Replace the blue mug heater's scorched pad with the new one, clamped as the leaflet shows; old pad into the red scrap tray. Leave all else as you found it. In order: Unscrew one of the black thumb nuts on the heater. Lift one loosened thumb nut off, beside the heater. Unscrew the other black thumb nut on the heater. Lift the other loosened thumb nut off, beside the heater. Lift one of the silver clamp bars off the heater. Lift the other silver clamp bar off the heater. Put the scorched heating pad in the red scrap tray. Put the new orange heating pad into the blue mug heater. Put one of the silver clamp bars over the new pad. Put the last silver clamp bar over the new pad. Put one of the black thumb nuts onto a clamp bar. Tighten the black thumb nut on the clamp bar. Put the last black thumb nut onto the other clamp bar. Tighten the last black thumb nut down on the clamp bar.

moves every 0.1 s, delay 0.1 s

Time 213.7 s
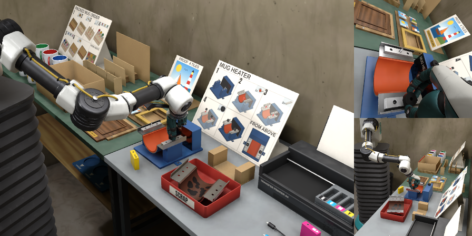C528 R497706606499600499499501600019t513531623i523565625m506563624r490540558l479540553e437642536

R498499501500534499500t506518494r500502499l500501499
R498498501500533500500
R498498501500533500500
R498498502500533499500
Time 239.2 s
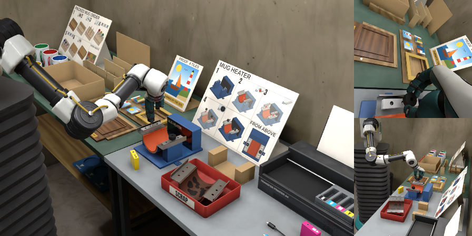C528 R476702632500600500485500599019t514530624i524565625m506563625r490542556l478541551e429658549

hold
R500500500
R500503501
R500505501
R499506500
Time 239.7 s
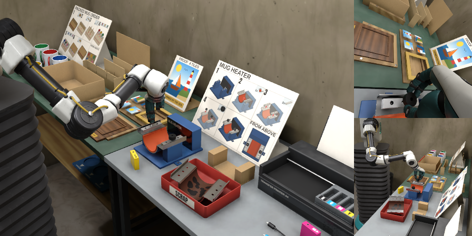C528 R476703632500600500485500599019t514530624i524565625m506563625r490542556l478541551e429659549

R499506500
R499505500
R499502501
R499500501t502519494m500493497r500501500l500501500
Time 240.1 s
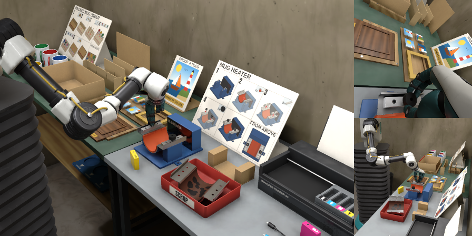C528 R476706632500600500485500599019t515530624i523564625m506563625r490542556l478541551e428660550

hold
hold
R499500500500519500500
R499500500499538500500
R498500500500548500500
